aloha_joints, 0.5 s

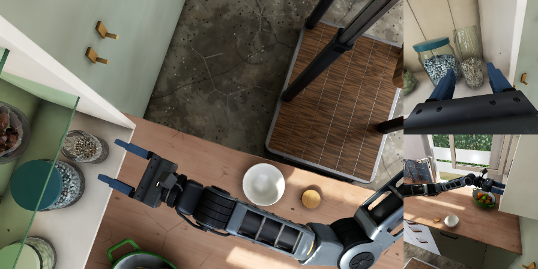R joints 19 67 60 87 114 30 3, 643 -710 1327, -10 -99 -8, -100 10 1, 67. Torso joints 466. Camera 619 -524 2129, -11 -4 -99, -32 95 -1
[0.337, 1.172, 1.054, 1.519, 1.982, 0.529, 0.053, 0.71, 0.466]

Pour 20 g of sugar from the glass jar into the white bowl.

[0.464, 1.228, 1.053, 1.323, 1.902, 0.467, 0.145, 0.71, 0.466]
